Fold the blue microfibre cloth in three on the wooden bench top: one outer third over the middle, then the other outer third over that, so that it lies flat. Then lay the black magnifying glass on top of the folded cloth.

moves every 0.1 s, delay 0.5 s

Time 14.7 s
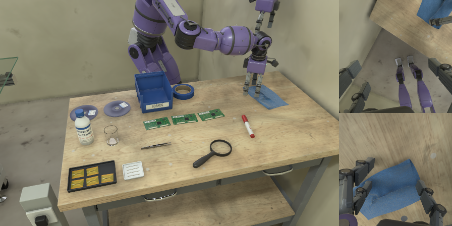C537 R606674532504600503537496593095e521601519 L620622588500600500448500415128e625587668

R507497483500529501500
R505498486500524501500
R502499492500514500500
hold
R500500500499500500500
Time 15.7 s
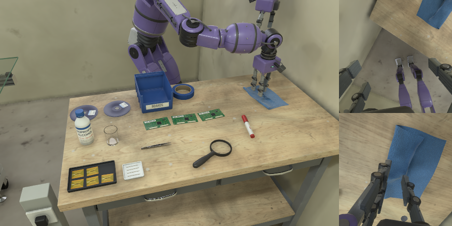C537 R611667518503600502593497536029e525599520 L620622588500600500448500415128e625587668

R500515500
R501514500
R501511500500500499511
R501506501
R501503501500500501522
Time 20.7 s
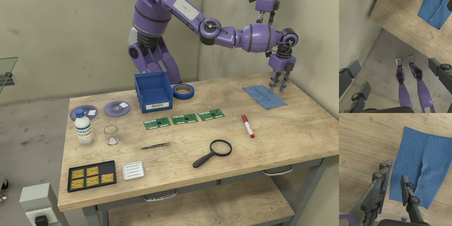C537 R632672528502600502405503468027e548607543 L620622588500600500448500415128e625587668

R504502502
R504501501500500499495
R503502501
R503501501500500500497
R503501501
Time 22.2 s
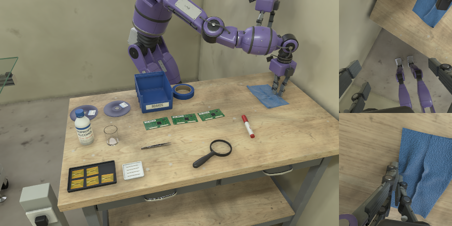C537 R635677529502600502405503470002e552606547 L620622588500600500448500415128e625587668

R491484496500499500500
R488486496e486501485
R486488495501500499500
R486489495501500497500
R484491495502500496500
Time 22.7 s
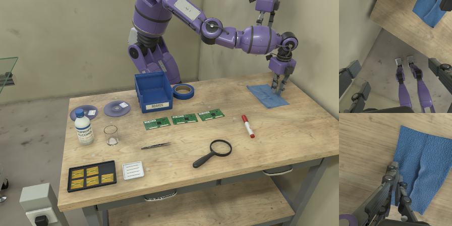C537 R633674528503600501405503469002e550607545 L620622588500600500448500415128e625587668

R482494494503500493500
R481497493504500490500
R480501493505500488500
R481504493505500487500
R482507494504500487500
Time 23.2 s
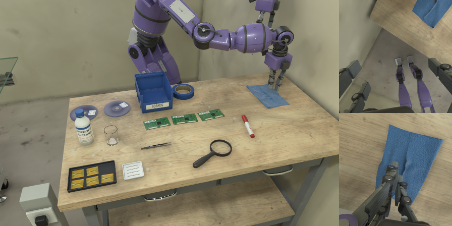C537 R626667526506600502405506468002e541609537 L620622588500600500448500415128e625587668

R485507495504500489500
R492504497503500493500
R498501499
hold
hold
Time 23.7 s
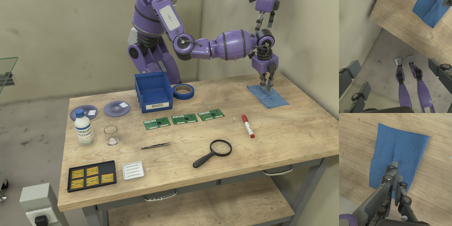C537 R616666522527596509409528470002e519619529 L620622588500600500448500415128e625587668

R512499504499502506525
R526497508498504512500
R538497511496505516500
R542499512495506517500
R539497512495506516500
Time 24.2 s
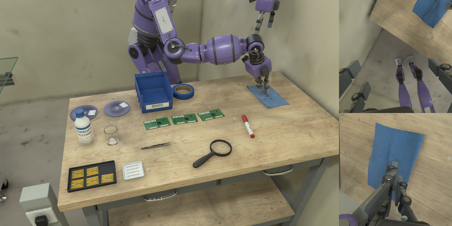C537 R613668521535593512412537471002e509623528 L620622588500600500448500415128e625587667

R531497510495505513500
R517498506497503507500
hold
R499500498499500500500
hold
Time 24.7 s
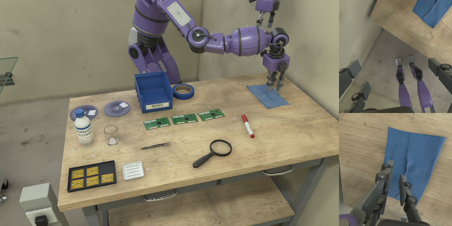C537 R629667526512599505403513477027e535613535 L621622588500600500448500415128e625587667

R501502500500501500500
R501510501499502501500
R501518500498504503500
R501520500
R502517500499502501500
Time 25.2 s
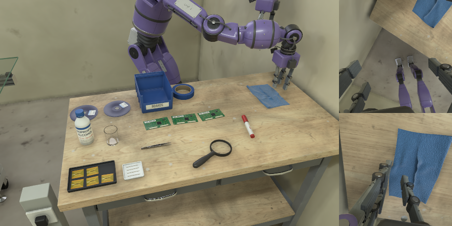C537 R635666528502600502402502480027e552603545 L620622588500600500448500415128e625587668

R500513499
R500509500
R500506500
hold
hold
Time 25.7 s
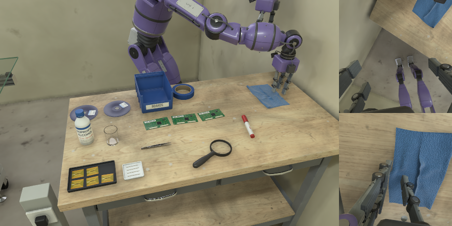C537 R636673528499600500401499484027e555603548 L620622588500600500448500415128e625587667

hold
R501503500500500501490
R503503501500500501490
R504503502500500500490
R504503502
R504504501500500500490
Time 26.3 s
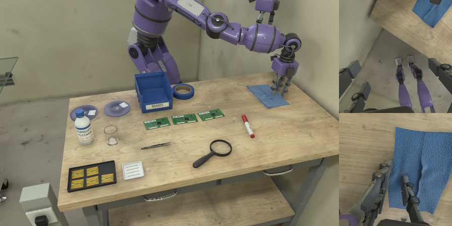C537 R636677528499600499401499485027e556603551 L620622588500600500448500415128e625587668

R504503500500500500492
R504504501500500499491
R504504501500500499491
R502503500500500500493
hold
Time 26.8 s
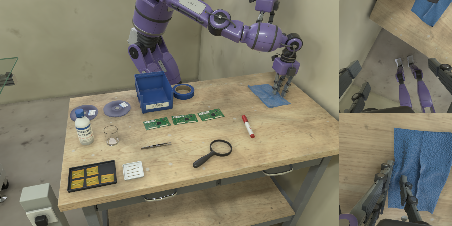C537 R637677529498600499401498485021e559600553 L620622588500600500448500415128e625587668

hold
R500502500
hold
R500501500
R498496499500499499500
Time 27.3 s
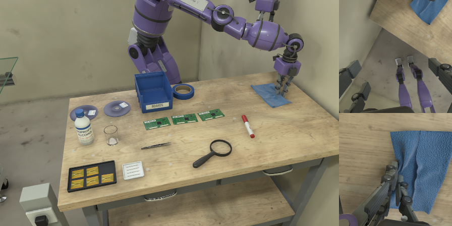C537 R639677529498600499401498485002e563596557 L620622588500600500448500415128e625587667

R495490499500497498500
R492485497501496498500
R490484497501496499500
R488485497501496500500
R487487497501497499500
R485489496501497497500e476510478
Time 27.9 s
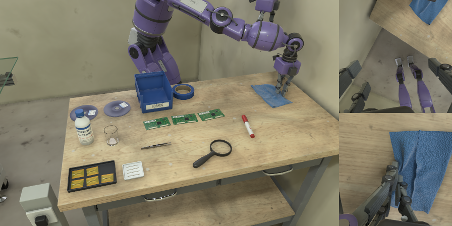C537 R638676529499600499401498484003e561598555 L621622588500600500448500415128e625587667

R483492495502497495500
R482494495503498492500
R481496495503499489500
R480500495504499487500
R480504494505499485500
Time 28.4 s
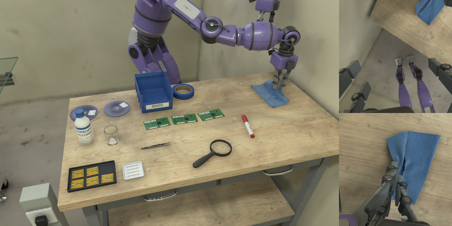C537 R633668528501600500403501478003e550605544 L620622588500600500448500415128e625587668

R481506495505500485500
R484506496504500487500
R492504498502500492500
R498502499
hold
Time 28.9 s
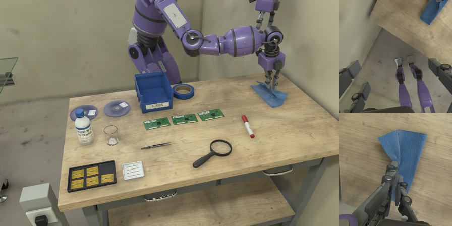C537 R622666525521598505406522474003e529616532 L620622588500600500448500415128e625587668

hold
hold
R500500500
hold
R500501500
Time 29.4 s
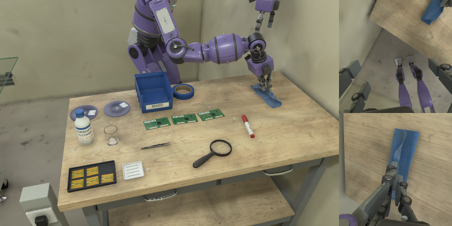C537 R616667523537593509411538476003e512624529 L620622588500600500448500415128e625587667

R500507500
R501512500
R503515501
R504513501500500500511
R501507500
R497501499500500500517
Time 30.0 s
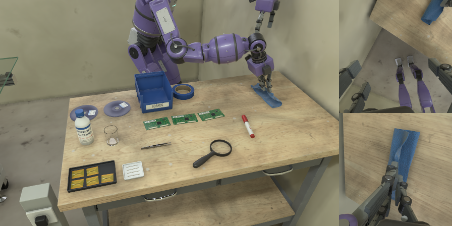C537 R617668523536593509411538476003e512624529 L620622588500600500448500415128e625587667

R494498498
R494497498
R494493498
R493489498
R492484498
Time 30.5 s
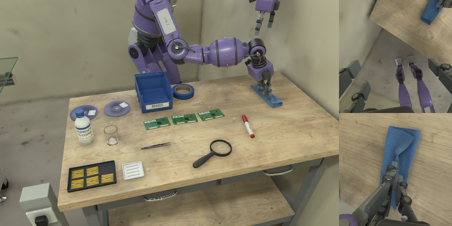C537 R617674523536593509410537476003e513625531 L620622588500600500448500415128e625587667

R491481498500502502508
R489479498501506506500
R488479500501510509515
R489483500501512511500
R491487500501512511500
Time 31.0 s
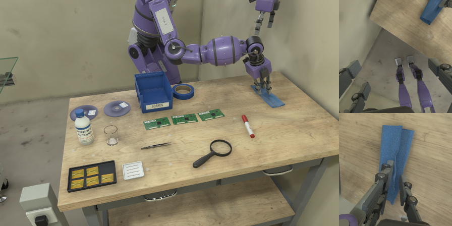C537 R614670522536593509410537476020e509625529 L620622588500600500448500415128e625587668

R495492500501508507500
R499498500500503503500
hold
hold
hold
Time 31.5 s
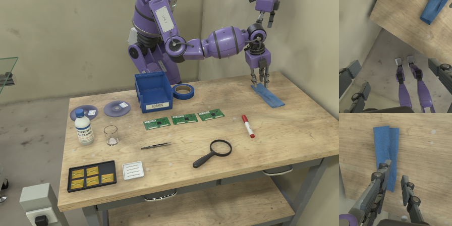C537 R608659522525597506404525491035e511621527 L620622588500600500448500415128e625587667

hold
R490501487500503500500
R479502472500506501504e480496490
R470502460499510501500e473494487
R466502454499512500506
R464503451499512500500
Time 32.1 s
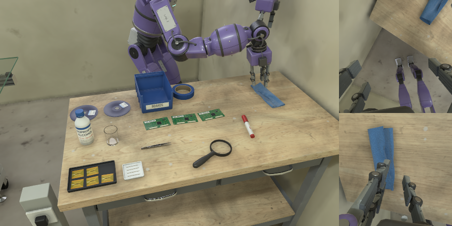C537 R607658522520598505402520496035e514619526 L620622588500600500448500415128e625587667

R464503451498512500508
R464503451498512500500
R464504450498513500507
R464503450498513500500
R464503451498512500500
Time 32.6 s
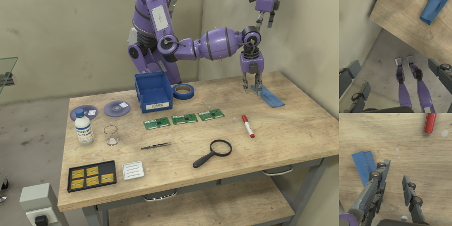C537 R593659503520598501403520511035e503617522 L620622588500600500448500415128e625587668

R463503451499512500500
R464503450498513500504
R464503451498513499500e487489494
R464503451498512499500
R464503450498512499500
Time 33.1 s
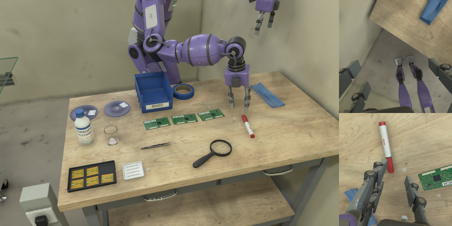C537 R574661476520598493408521533045e488614518 L620622588500600500448500415128e625587668

R465503451498512498504
R465502451497513498500
R465503452497512499500
R470503459498510499500
R477502468498508499500
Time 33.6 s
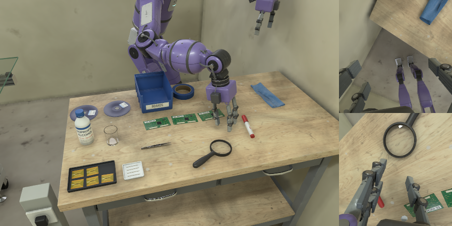C537 R553663448518597487418523553049e481609515 L620622588500600500448500415128e625587668

R488501482498505500500
R497500494
hold
hold
hold
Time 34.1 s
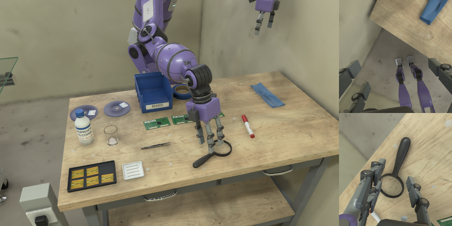C537 R535664424518596480432527569053e485602511 L620622588500600500448500415128e625587668

hold
R501500500
hold
hold
hold
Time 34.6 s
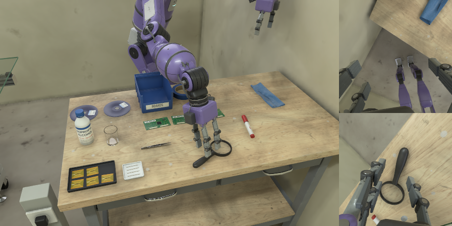C537 R533664421518596478434528570053e488599511 L620622588500600500448500415128e625587667

R500510499500500500490
R500519499500499500488
R501520499
R501516499500500499500
R500514500
R500512500500500500500
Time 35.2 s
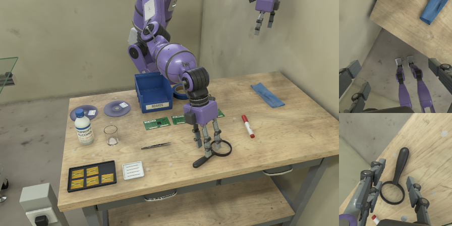C537 R533664421517596478434528570053e488599511 L620622588500600500448500415128e625587667

R500507500
hold
hold
R501503500500500500460
hold
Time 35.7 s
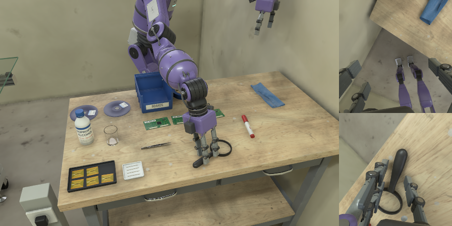C537 R533674420518596479434528570041e494600511 L620622588500600500448500415128e625587668

hold
hold
hold
hold
hold
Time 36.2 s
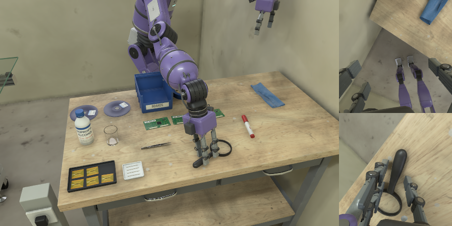C537 R533675420518596479434528570041e496600511 L620622588500600500448500415128e625587668

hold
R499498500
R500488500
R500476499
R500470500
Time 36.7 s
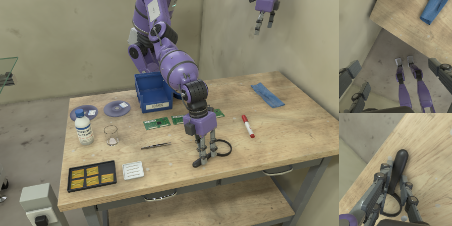C537 R534675420518596479434528570022e496600511 L620622588500600500448500415128e625587667

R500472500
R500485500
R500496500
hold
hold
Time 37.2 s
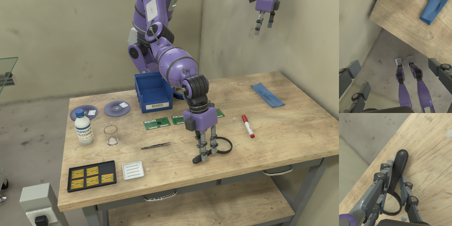C537 R533669420518596479434528570023e492600511 L620622588500600500448500415128e625587667

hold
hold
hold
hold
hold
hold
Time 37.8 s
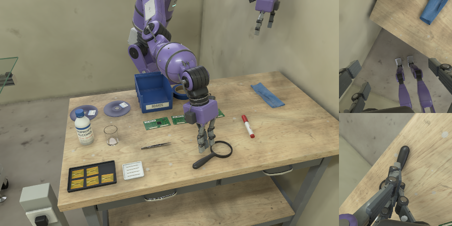C537 R534663420518596479434528570000e489599510 L620622588500600500448500415128e625587667

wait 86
R500500500500500500540
R500500500500500500540
R500500500500500500540
R500500500500500500540
R500500500500500500540
R500500500500500500525
hold
hold
R499503500
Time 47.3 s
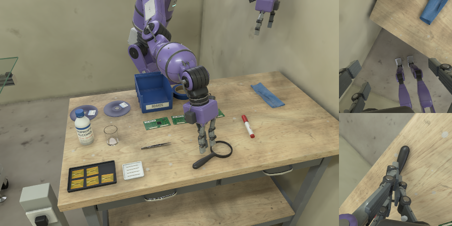C537 R534663420518596479434528570008e489599510 L620622588500600500448500415128e625587667

R498513500500502500500
R497522500501503501500
R498523499
R501519497500501500500
R502516497
R502512498
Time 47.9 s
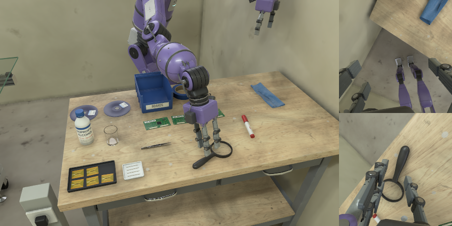C537 R534663420518596479434528570042e489599510 L620622588500600500448500415128e625587667

hold
R501504499500500500497
R501504499500500500500
hold
hold
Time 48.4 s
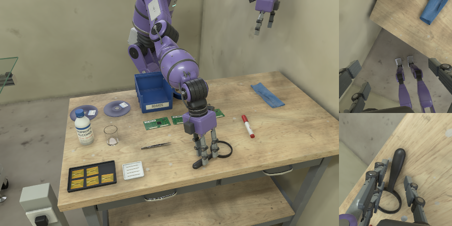C537 R533674419517596479436527572042e498598511 L620622588500600500448500415128e625587667

hold
R501504499499500500479
hold
hold
hold
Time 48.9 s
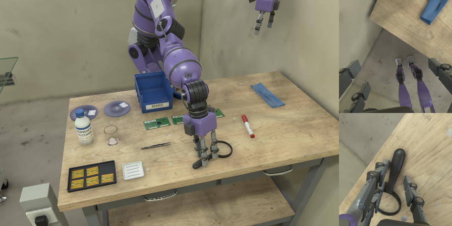C537 R533675419517597480436526572039e503594511 L620622588500600500448500415128e625587668

R500501500
R500497500500500500494
R500491500
R499482504
R500477508
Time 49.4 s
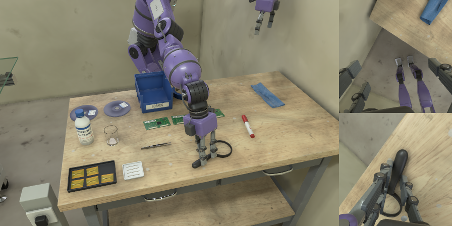C537 R533675419517596479436527572022e501596511 L620622588500600500448500415128e625587668

R500478510501500499497
R500481509
R500489506
R500496502500500500500
hold
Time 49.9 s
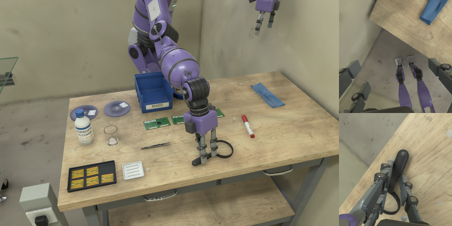C537 R533671420516596479436527572021e494599511 L621622587500600500448500415128e625587667

hold
hold
hold
hold
hold
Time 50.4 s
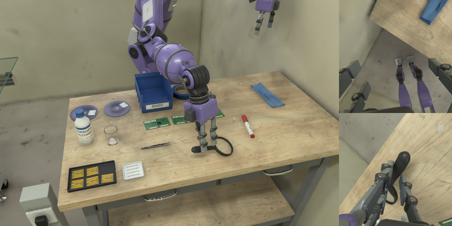C537 R533664423517596479436527572020e485602511 L620622588500600500448500415128e625587667

hold
R499500500
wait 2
R500501500
R500504503
R500509507
R499513510
R499514511
R499512513
R499509516
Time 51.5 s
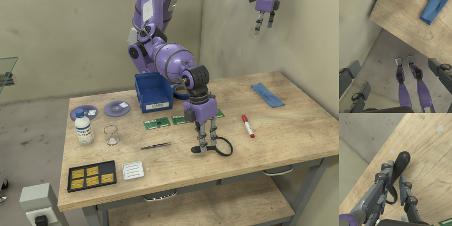C537 R533664423517596479436527572020e485602511 L620622588500600500448500415128e625587667

R498507519
R497506521
R497505521
R498504520
R498505517e485504505
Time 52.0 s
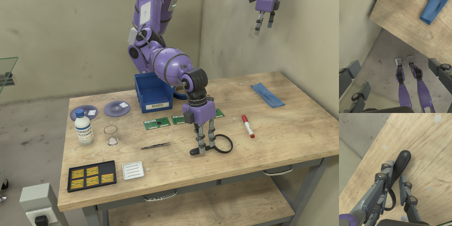C537 R533670428517596479436527572020e479607514 L620622588500600500448500415128e625587667

R499503509
hold
hold
R500492500500500500530
R500485499501501500500
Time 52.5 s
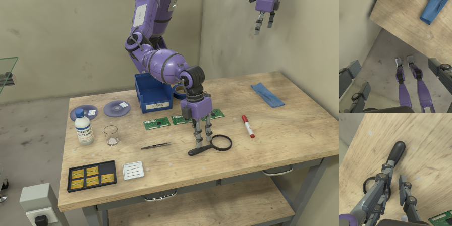C537 R532673439517596478436527572018e468613518 L620622588500600500448500415128e625587667

R501484492504505502500
R502489486507509504500
R504494481510512506500
R504498480511513507522
R503504485508510505500
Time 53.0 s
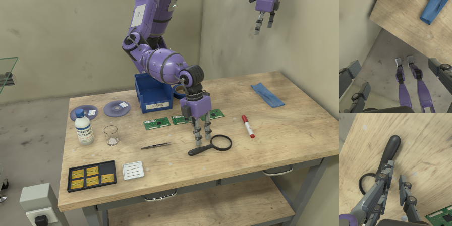C537 R531672442517596479436527572018e466613519 L620622588500600500448500415128e625587667

R501511491504506504496
R500516496
R500516498499501501494
R500516500
R500512499
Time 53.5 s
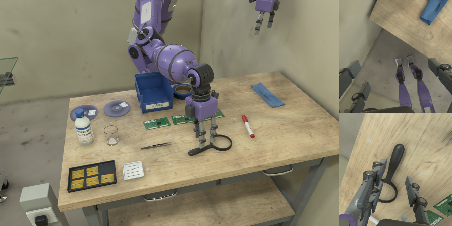C537 R532667434507599491448511585048e485603512 L620622588500600500448500415128e625587667

R500507499
hold
hold
hold
R500501500500500500460
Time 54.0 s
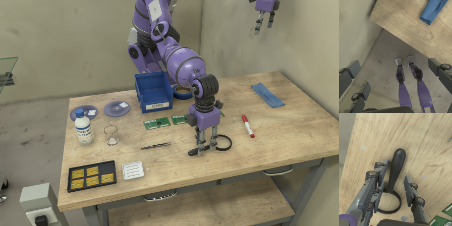C537 R533675432503600495453506588042e498600512 L620622588500600500448500415128e625587668

R500501500500500500460
R500501500500500500460
hold
R500501500500500500470
hold
R500498500
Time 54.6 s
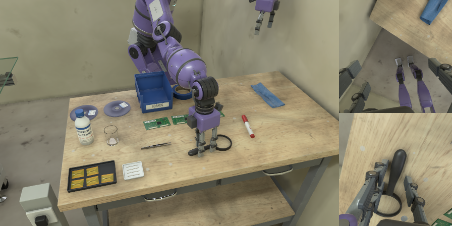C537 R533676432503600494453506588042e500599512 L620622588500600500448500415128e625587667

R500493500
R501485501
R502478503
R503475505
R503477506
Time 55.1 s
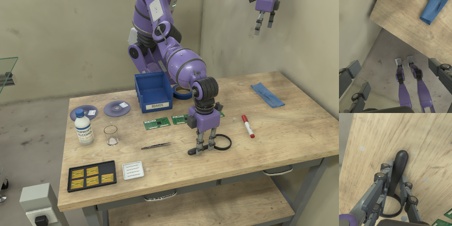C537 R533676432503600494453506588021e500600512 L620622588500600500448500415128e625587667

R503483505
hold
R500498501
hold
R500500500
